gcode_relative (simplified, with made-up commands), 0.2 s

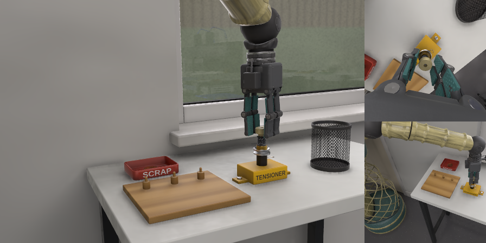R 822 -699 1052, 0 -1 -100, -35 -94 1, 38. Base. Camera -9 -852 1222, 91 38 -18, 38 -92 -4

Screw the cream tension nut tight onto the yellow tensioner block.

G91 G1 X0.0 Y0.0 Z0.0 A0.0 B0.0 C0.2 S37.9
